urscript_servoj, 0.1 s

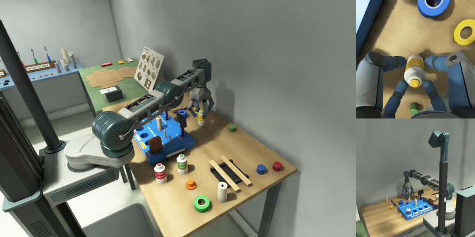R joints 43 -57 74 17 -54 90 77, 665 72 74, -1 0 -100, 99 -15 -1, 53, tips 0 -36 157, 36 0 157, 0 36 158, -36 0 158. Torso joints 573. Base. Camera 132 -776 676, 35 77 -53, 88 -46 -8
servoj([0.7546, -1.0024, 1.2889, 0.2923, -0.9477, 1.5673, 1.3461])
rq_move(170)
set_thumb([0.000, -0.036, 0.157])
set_index([0.036, 0.000, 0.157])
set_middle([0.000, 0.036, 0.158])
set_ring([-0.036, 0.000, 0.158])
set_torso([0.573])
set_base([0.000, 0.000, 0.0000])

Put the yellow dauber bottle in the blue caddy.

servoj([0.7616, -1.0096, 1.3099, 0.2701, -0.9499, 1.5666, 1.3481])
set_base([0.000, 0.000, 0.0001])
